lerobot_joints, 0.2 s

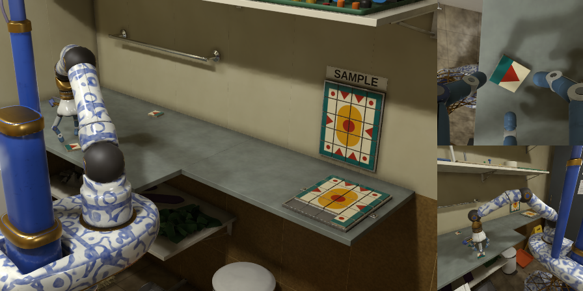R joints -70 44 1 70 -2 66 86, 254 535 51, 1 -2 -100, 97 -25 2, 68, tips 0 -42 147, 36 21 146, -36 21 147. Torso joints 513. Base. Camera -663 -1242 838, 62 68 -39, 74 -68 1
{"j1.pos": -69.9, "j2.pos": 44.5, "j3.pos": 1.0, "j4.pos": 69.9, "j5.pos": -1.8, "j6.pos": 66.2, "j7.pos": 85.5, "grip.pos": 48, "thumb_x.pos": 0.0, "thumb_y.pos": -42.4, "thumb_z.pos": 146.7, "index_x.pos": 36.3, "index_y.pos": 20.6, "index_z.pos": 146.5, "middle_x.pos": -36.3, "middle_y.pos": 21.2, "middle_z.pos": 146.6, "t1.pos": 512.9, "forward.pos": 0.0, "left.pos": 0.0, "turn_left.pos": 0.0}

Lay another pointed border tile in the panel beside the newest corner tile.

{"j1.pos": -70.1, "j2.pos": 44.8, "j3.pos": 1.3, "j4.pos": 69.5, "j5.pos": -1.5, "j6.pos": 66.2, "j7.pos": 85.8, "grip.pos": 48, "thumb_x.pos": 0.0, "thumb_y.pos": -42.8, "thumb_z.pos": 146.6, "index_x.pos": 36.6, "index_y.pos": 20.7, "index_z.pos": 146.5, "middle_x.pos": -36.5, "middle_y.pos": 21.4, "middle_z.pos": 146.6, "t1.pos": 512.9, "forward.pos": 0.0, "left.pos": -0.1, "turn_left.pos": 0.0}
